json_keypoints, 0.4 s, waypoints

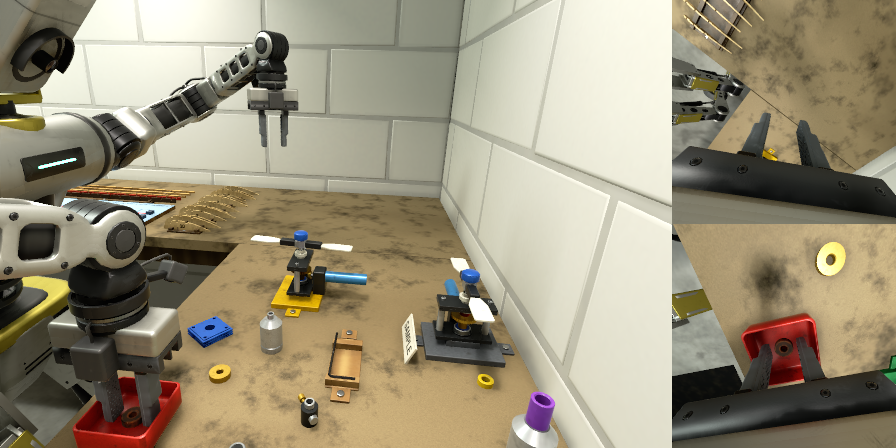R 317 -217 869, 0 0 -100, 100 -5 0, 34. L 353 386 1091, 0 0 -100, 92 40 0, 36. Base. Camera 553 -536 1210, -5 94 -33, 100 6 3
{"right": {"points": [316.8, -216.7, 989.2, 290.0, -215.8, 869.2, 343.6, -218.5, 869.2]}, "left": {"points": [352.6, 386.1, 1211.2, 378.8, 397.2, 1091.3, 327.1, 374.4, 1091.2]}, "base": [0.0, 0.0, 0.000]}

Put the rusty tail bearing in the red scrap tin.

{"right": {"points": [316.4, -217.4, 1052.1, 280.8, -215.3, 931.9, 353.2, -218.9, 932.3]}}
